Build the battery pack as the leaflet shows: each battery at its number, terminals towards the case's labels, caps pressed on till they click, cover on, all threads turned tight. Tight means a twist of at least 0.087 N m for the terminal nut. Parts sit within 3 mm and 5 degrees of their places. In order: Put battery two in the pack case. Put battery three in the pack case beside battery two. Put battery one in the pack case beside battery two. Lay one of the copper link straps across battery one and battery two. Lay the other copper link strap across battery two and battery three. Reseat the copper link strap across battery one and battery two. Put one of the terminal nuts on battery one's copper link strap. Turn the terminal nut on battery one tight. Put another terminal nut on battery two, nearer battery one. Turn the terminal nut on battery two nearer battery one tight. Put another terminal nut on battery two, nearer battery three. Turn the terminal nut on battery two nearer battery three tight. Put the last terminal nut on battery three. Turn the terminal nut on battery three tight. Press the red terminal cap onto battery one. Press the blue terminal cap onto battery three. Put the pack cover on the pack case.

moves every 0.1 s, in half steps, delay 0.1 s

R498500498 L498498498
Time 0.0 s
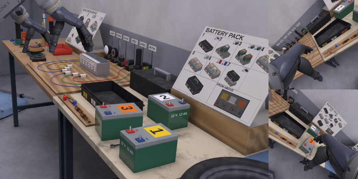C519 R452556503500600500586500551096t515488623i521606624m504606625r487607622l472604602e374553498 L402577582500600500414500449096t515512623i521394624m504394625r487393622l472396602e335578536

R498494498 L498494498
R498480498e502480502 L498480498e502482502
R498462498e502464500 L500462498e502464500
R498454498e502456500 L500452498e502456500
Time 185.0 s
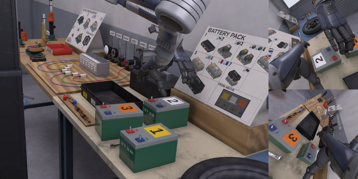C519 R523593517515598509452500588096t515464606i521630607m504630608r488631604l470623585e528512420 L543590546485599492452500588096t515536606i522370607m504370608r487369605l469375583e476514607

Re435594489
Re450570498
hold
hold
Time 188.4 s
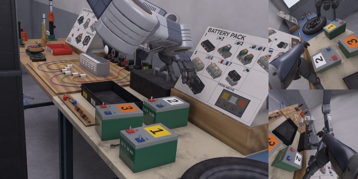C519 R531567513522581555461455581096t515464606i521630607m504630608r488631604l470623585e499520398 L543590546485599492452500588096t515536606i522370607m504370608r487369605l469375583e476514607

R571458514523534484500e499508504
R577470500515540484500e497510504
R577484490509542485500e497510504
R573498477500542490500e497510504
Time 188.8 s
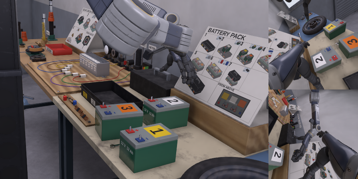C519 R548558517545567559477445580096t515464606i521630607m504630608r488631604l470623585e500521398 L543590546485599492452500588096t515536606i522370607m504370608r487369605l469375583e476514607

R566516466491542494500e497510504
R553530460482538499500
R538548454475534506500
R524554451470526511500e499510504
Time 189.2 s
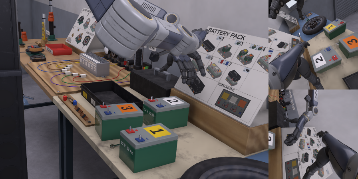C519 R565563508563570534504453588096t515464606i521630607m504630608r488631604l470623585e499523399 L543590546485599492452500588096t515536606i522370607m504370608r487369605l469375583e476514607

R506560450465518515500e499508504
R489562454463510518500e499510506
R478558460463502518500e499512506
R465550466464492520500e497512506
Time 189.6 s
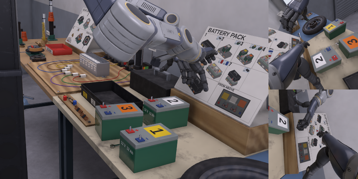C519 R566575497558581509518476595096t515464606i521630607m504630608r488631604l470623585e498524399 L543590546485599492452500588096t515536606i522370607m504370608r487369605l469375583e476514607

R454544472470484523500e497512506
R446538481474476524500e497512506
R441530488478472523500e499512506
R436522494484468522500e499510506
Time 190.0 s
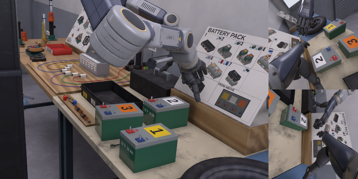C519 R557586490544590495509502600096t515464606i521630607m504630608r488631604l470623585e496527400 L543590546485598492452500588096t515536606i522370607m504370608r487369605l469375583e476514607

R435514499490466523500e499508504
R437506504494466521500e501508506
R440502504499468518500e501508506
R446498505501470516500e501506504
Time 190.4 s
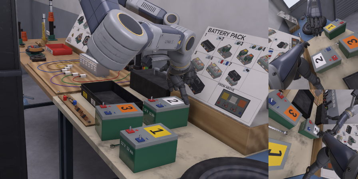C519 R542590490530595496482510598096t515464606i521630607m504630608r488631604l470623585e495529401 L543590546485599492452500588096t515536606i522370607m504370608r487369605l469375583e476514607

R452494508504472515500e501508506
R460492508506474511500e501508506
R466492507507480509500e501506504
R473492506505484507500e503504505
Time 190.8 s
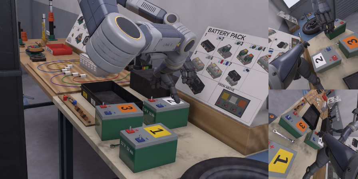C519 R532589491520598504460504592096t515464606i521630607m504630608r488631604l470623585e495531401 L543590546485599492452500588096t515536606i522370607m504370608r487369605l469375583e476514607

R479494503503488505500
R488496502502494502500
R494498501500498502500
hold
